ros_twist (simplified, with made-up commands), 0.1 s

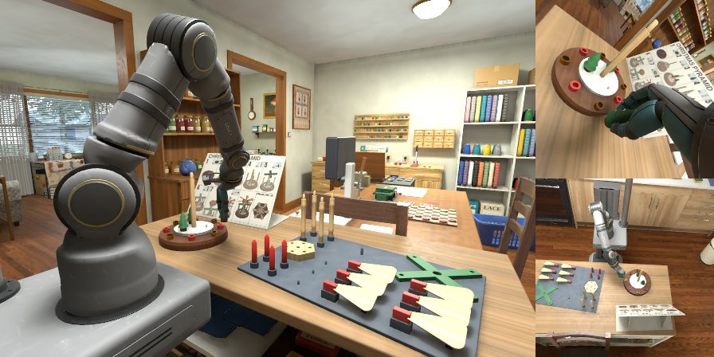R 466 136 956, 4 1 -100, 57 82 3, 20, tips 13 22 105, 20 55 105, 5 54 105. Base. Camera -141 -425 1190, 82 54 -16, 55 -83 0

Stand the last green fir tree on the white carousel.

twist: {linear: {x: 0.058, y: 0.210, z: -0.019}, angular: {x: 0.00, y: -0.04, z: 0.16}}
gripper: {position: 0.005}
thumb: {thumb_x: 0.000, thumb_y: 0.000, thumb_z: 0.000}
index: {index_x: 0.000, index_y: 0.000, index_z: 0.000}
middle: {middle_x: 0.000, middle_y: 0.000, middle_z: 0.000}
cmd_vel: {linear: {x: 0.000, y: 0.000}, angular: {z: 0.00}}
